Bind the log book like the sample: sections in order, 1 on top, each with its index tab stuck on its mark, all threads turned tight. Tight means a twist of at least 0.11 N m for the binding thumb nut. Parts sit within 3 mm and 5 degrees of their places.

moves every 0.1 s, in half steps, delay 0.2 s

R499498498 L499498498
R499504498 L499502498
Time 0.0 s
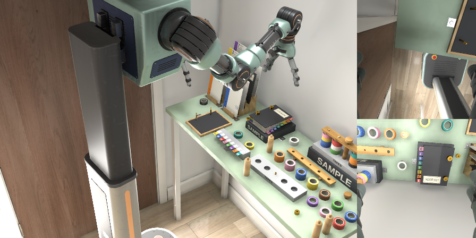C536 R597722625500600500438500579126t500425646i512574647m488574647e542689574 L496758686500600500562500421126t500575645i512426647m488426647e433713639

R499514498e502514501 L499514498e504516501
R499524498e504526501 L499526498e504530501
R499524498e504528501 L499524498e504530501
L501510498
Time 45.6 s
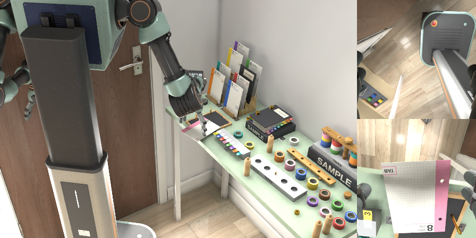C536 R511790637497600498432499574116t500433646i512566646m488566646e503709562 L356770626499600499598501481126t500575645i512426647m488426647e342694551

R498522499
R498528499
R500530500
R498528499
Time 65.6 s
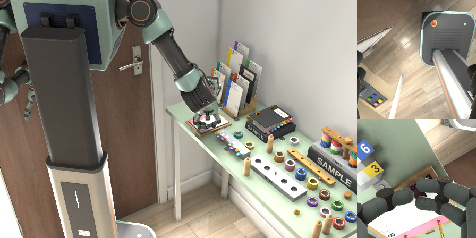C536 R525795638496599510400496498001t500488629i512508630m488506629e513703562 L356770626499600499598501481126t500575645i512426647m488426647e342694551

hold
R498498499
hold
R498502499498496499500
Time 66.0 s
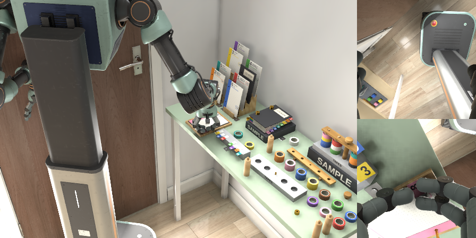C536 R525798639496599510400496495001t500488629i512508630m488506629e510705564 L356770626499600499598501481126t500575645i512426647m488426647e342694551

R498508499497490497500
R498510501497490497500
R498510501
R500508500498496499500
R501510498
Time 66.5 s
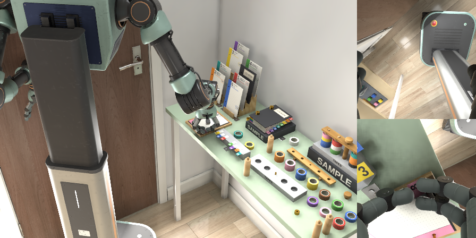C536 R525800639497600508401497490001t500488629i512508630m488506629e509707565 L356770626499600499598501481126t500575645i512426647m488426647e342694551

hold
hold
Rt500503499i500496499m500499501
hold
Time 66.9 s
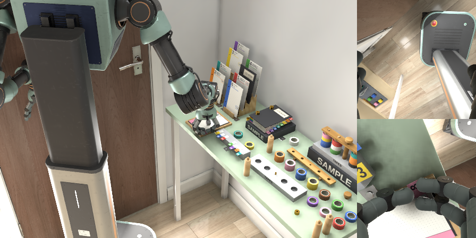C536 R525802639497600507401498488001t500488628i512508630m488505629e508707566 L356770626499600499598501481126t500575645i512426647m488426647e342694551

Rt500504498i500496498m500499500
Rt500501499i500499499m500502501
Rt500494501i500508500m500511502
Rt500487501i500515500m500519502
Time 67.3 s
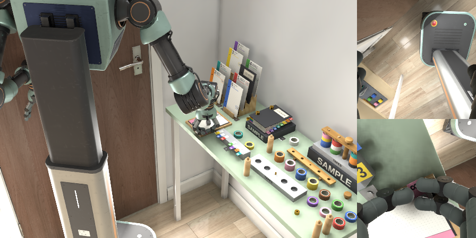C536 R525801639497600507401498488000t500489629i512508631m488504629e508707566 L356770626499600499598501481126t500575645i512426647m488426647e342694551

R498502499t500485502i500515500
Rt500489502i500513501m500517502
Rm500515502
Rt500496501m500513502
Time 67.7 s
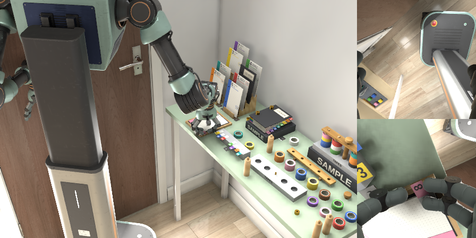C536 R525802639497600507401498488021t500479629i512518630m488516628e508708566 L356770626499600499598501481126t500575645i512426647m488426647e342694551

Rm500510502
Rt500497501m500505502
Rt500498500m500502502
R500492500m500495500
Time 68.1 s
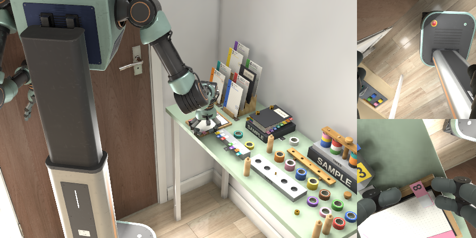C536 R525802639497600507401498488036t500474630i512524630m488529630e508708566 L356770626499600499598501481126t500575645i512426647m488426647e342694551

R500480500t500501500i500500501m500500499
R500470500t500505498i500497499m500498499
R498468499t500501500i500500499m500499500
R498478499t500500499i500499500m500498500
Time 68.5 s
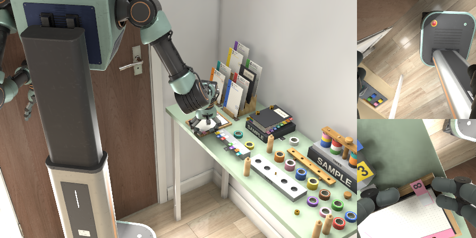C536 R525800639497600507401498488038t500472630i512525631m488529631e509707566 L356770626499600499598501481126t500575645i512426647m488426647e342694551

Rt500501499i500498499m500496499
R500496500t500505498i500496499m500495498
Rt500499501i500502500m500499500
Rt500498501i500503501m500498501
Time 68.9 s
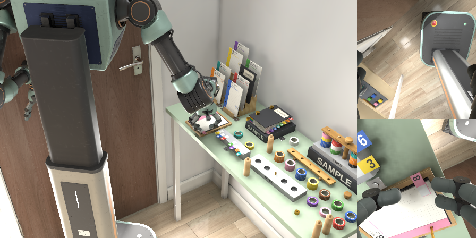C536 R525796638497600507401498488035t500474629i512524630m488528630e511705564 L356770626499600499598501481126t500575645i512426647m488426647e342694551

hold
R499496502502502499500t500493501i500508501m500505501
R503488513507506498500t500490505i500515510m500514510
R510476525512510493500t500484514i500521516m500521516
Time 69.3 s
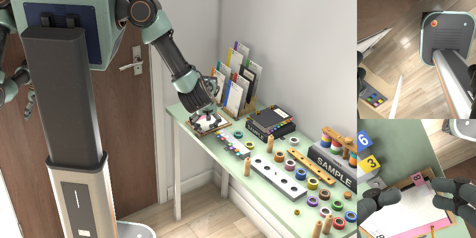C536 R525795638497600507401498488034t500474629i512524630m488526630e511705564 L356770626499600499598501481126t500575645i512426647m488426647e342694551

R516460542520514489500t500473515i500525514m500525514
R521450553526520486500t500471511i500527507m500527507
R523444562531522486500t500475504i500518502m500518502
R522442564531524484500i500514500m500514500
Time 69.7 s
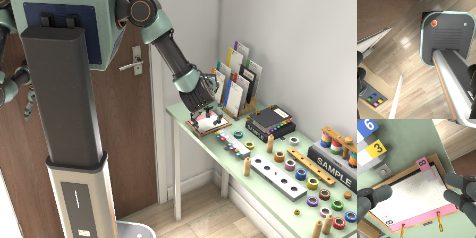C536 R527791644502599515400503495071t500458641i512546645m488546645e513703562 L356770626499600499598501481126t500575645i512426647m488426647e342694551

R522442564531524484500t500493500
R524444563531522484500
R524444563531522484500t500499500
R522444564531524484500
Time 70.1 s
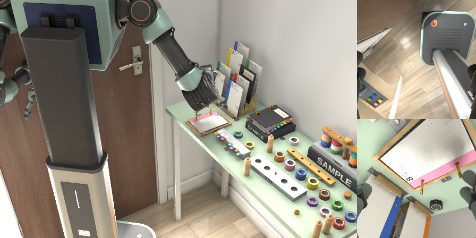C536 R532779658517592535402513514116t500433646i512566647m488566647e515701562 L356770626499600499598501481126t500575645i512426647m488426647e342694551

R521442566533524484500
R522442564531524484500
R523444562531522484500
R523444566531524484500
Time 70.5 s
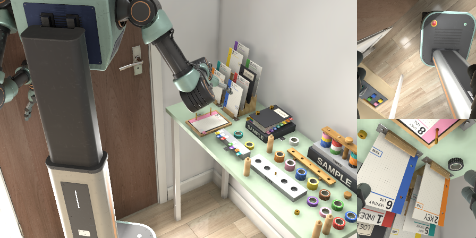C536 R538767672535579551408518534118t500432646i512567647m488567647e512704564 L356770626499600499598501481126t500575645i512426647m488426647e342694551

R523444566531524484500
R524444565531524484500
R522444564531522484500
R522446564531522484500
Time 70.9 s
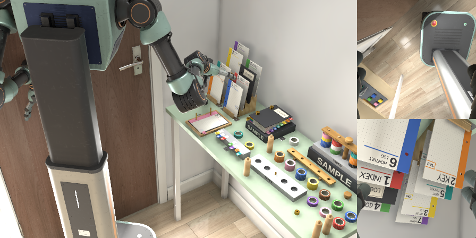C536 R544755686552561559418518554118t500432646i512567647m488567647e505711573 L356770626499600499598501481126t500575645i512426647m488426647e342694551

R524444565531524484500
R524444565529524483500
R523444566531524484500
R526452565529522483500
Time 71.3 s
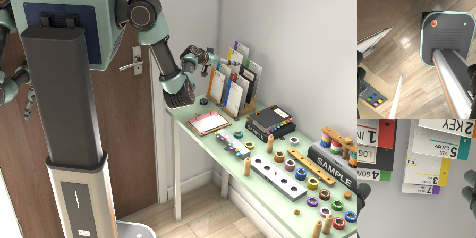C536 R549743699568541561430513570118t500432646i512567647m488567647e496716586 L356770626499600499598501481126t500575645i512426647m488426647e342694551

R534466565527520485500
R543488562522516487500
R548516550514510493500
R548536536
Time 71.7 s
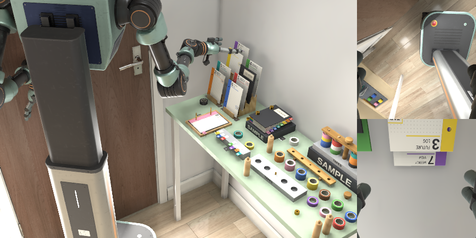C536 R556733714581520555444504582118t500432646i512567647m488567647e491716604 L356770627499600499598501481126t500575645i512426647m488426647e342694551

R545542525
R537538518500500500500
R524528511
R515518506
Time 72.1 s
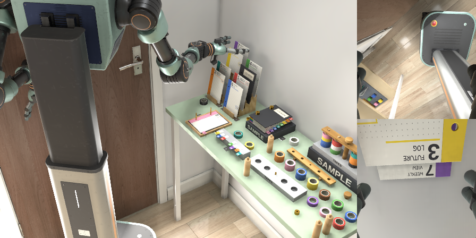C536 R566739723584514552447500585118t500432646i512567647m488567647e494710619 L356770627499600499598501481126t500575645i512426647m488426647e342694551

R506508502
hold
R499498498
hold
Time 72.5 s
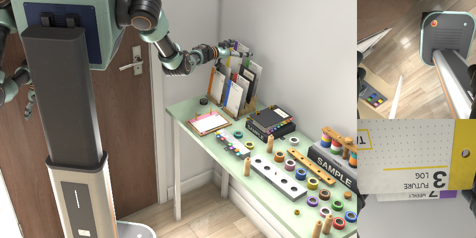C536 R570743725584514552447500585118t500432646i512567647m488567647e495707625 L356770627499600499598501481126t500575645i512426647m488426647e342694551

Rt500507500i500494500m500494500
R499498498t500513500i500488500m500488500
Ri500488500m500488500
Rt500501500i500499500m500499500
Rt500505501i500498501m500498501
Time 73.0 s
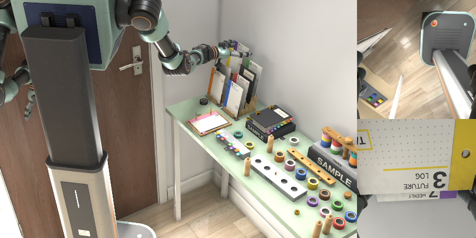C536 R570743725584514552447500585103t500440646i512560647m488560647e495707625 L356770627499600499598501481126t500575645i512426647m488426647e342694551

Rt500511502i500494502m500494502
Rt500513502i500491502m500491502
Rt500514501i500488501m500488501
hold
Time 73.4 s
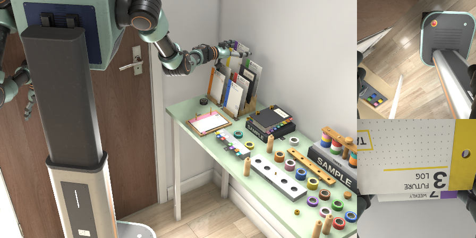C536 R570744725584514552448500585101t500441646i512559647m488559647e495707625 L356770627499600499598501481126t500575645i512426647m488426647e342694551

hold
R499490498
R501468498m500490501
R504442499
R510414503
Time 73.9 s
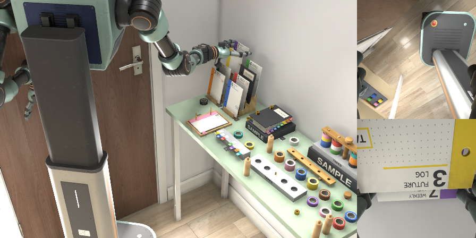C536 R570742725584514552447500585100t500441646i512558647m488558647e495707625 L356770627499600499598501481126t500575645i512426647m488426647e342694551

R513394506
R512388508
R511390505499500504500
R499404496492502514500
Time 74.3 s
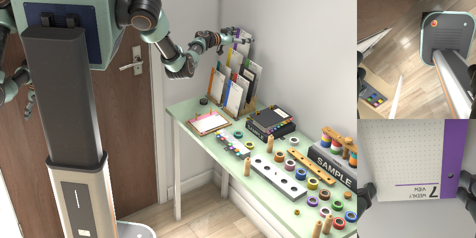C536 R572724726584514552447500585100t500441646i512558647m488558647e498708621 L356770627499600499598501481126t500575645i512426647m488426647e342694551

R489420487484502527500
R475450479477500539500
R464488465473500545500
R459532445474500543500
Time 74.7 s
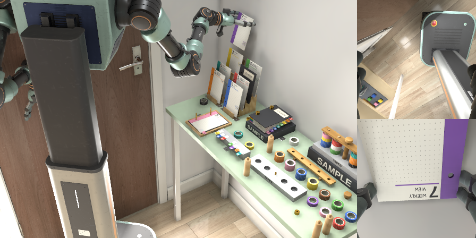C536 R571706725581530550448499585100t500441646i512558647m488558647e504706620 L356770627499600499598501481126t500575645i512426647m488426647e342694551

R459568429474500543500
R462594419474500541500
R465602416477500539500
R465606416477500537500
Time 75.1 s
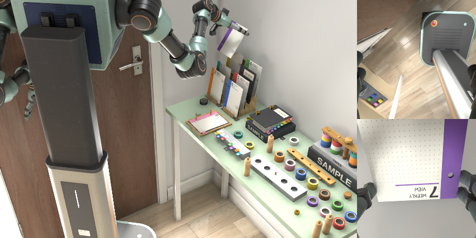C536 R563715713567562542447499585100t500441646i512558647m488558647e509705617 L356770627499600499598501481126t500575645i512426647m488426647e342694551

R466602418477502537500
R466602418477502537500
R466602418477500537500
R464606418477500537500
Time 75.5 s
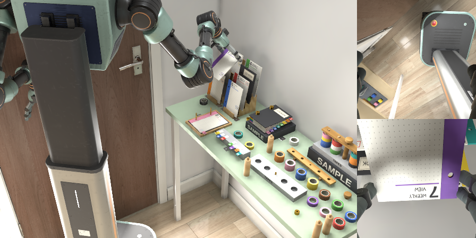C536 R555738696547584529448499585100t500441646i512558647m488558647e514706604 L356770627499600499598501481126t500575645i512426647m488426647e342694551

R466602420479500538500
R466602420479500538500
R467598423478500535500
R469598430479500532500
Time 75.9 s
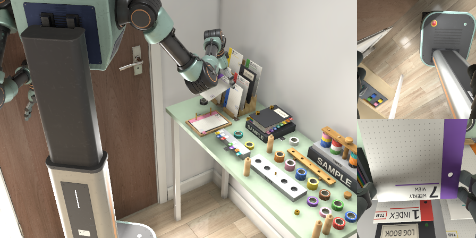C536 R547761678522596515448499585100t500441646i512558647m488558647e517705593 L356770627499600499598501481126t500575645i512426647m488426647e341694551

R475588448485500525500
R484574469491500516500
R494550490
R498526499
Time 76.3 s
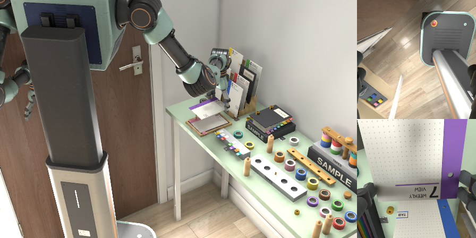C536 R541782665501600502448499586100t500441646i512558647m488558647e516706590 L356770627499600499598501481126t500575645i512426647m488426647e342694551

hold
hold
hold
hold
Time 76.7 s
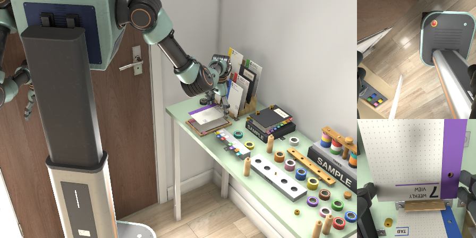C536 R541787665500600501448498586100t500441646i512558647m488558647e513708592 L356770627499600499598501481126t500575645i512426647m488426647e342694551

hold
R501496498
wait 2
R501502504498502499500
R502508509
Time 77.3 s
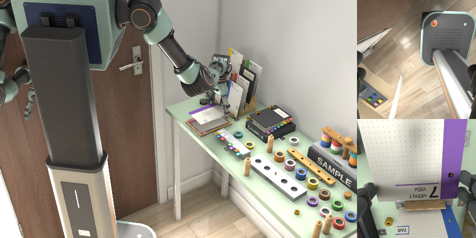C536 R541787664500600502448499586100t500441646i512558647m488558647e514708592 L356770627499600499598501481126t500575645i512426647m488426647e342694551

R500510508
R499512504
R498514499
R499516498
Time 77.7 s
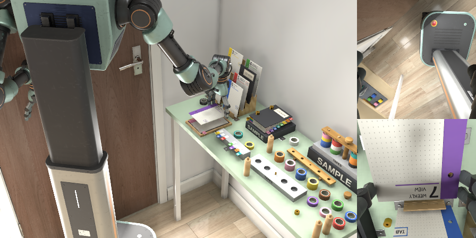C536 R542788666500600501449499586100t500441646i512558647m488558647e513708595 L356770627499600499598501481126t500575645i512426647m488426647e342694551

R499520498501500498500
R498524499501500496500
R498526499
R498522499503500497500
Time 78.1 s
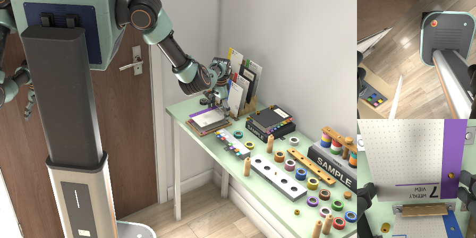C536 R542792666500600501449500586100t500441646i512558647m488558647e511709596 L356770627499600499598501481126t500575645i512426647m488426647e342694551

R498512499
hold
hold
hold
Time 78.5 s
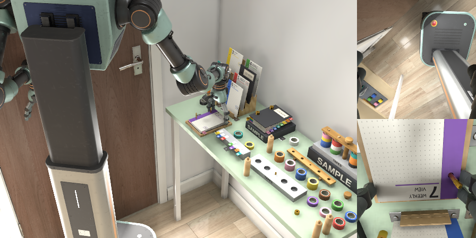C536 R542797666502600502449500586100t500441646i512558647m488558647e509710597 L356770627499600499598501481126t500575645i512426647m488426647e342694551

Rt500507501i500495501m500495501
Rt500499500i500500501m500500501
Rt500498500i500502500m500502500
Rt500497500i500502500m500503500
Rt500497500i500503500m500504500
Rt500495500i500505500m500505500
Ri500504500m500503500
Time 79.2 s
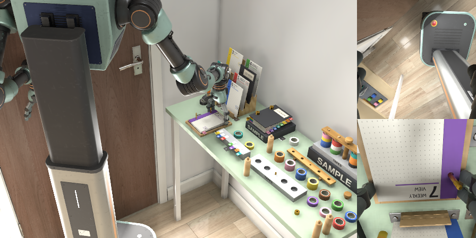C536 R542797666502600502449499586104t500439646i512560647m488560647e509710597 L356770627499600499598501481126t500575645i512426647m488426647e342694551

hold
hold
hold
R498484499
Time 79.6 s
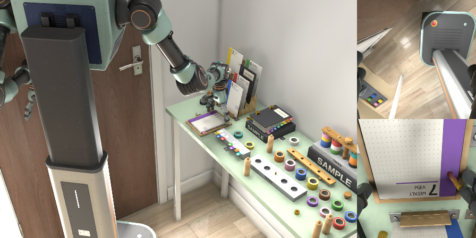C536 R542797666502600502449499586114t500434646i512565647m488565647e509710597 L356770627499600499598501481126t500575645i512426647m488426647e342694551

R498460499
R501444498
R501440496
R498450499
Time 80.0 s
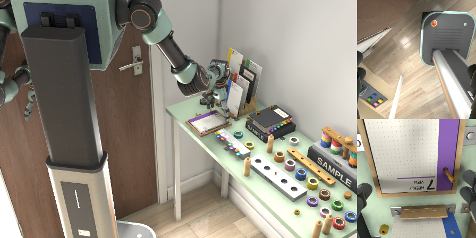C536 R541792666502600502449499586114t500434646i512565647m488565647e510709595 L356770627499600499598501481126t500575645i512426647m488426647e342694551

R498474499
hold
hold
hold
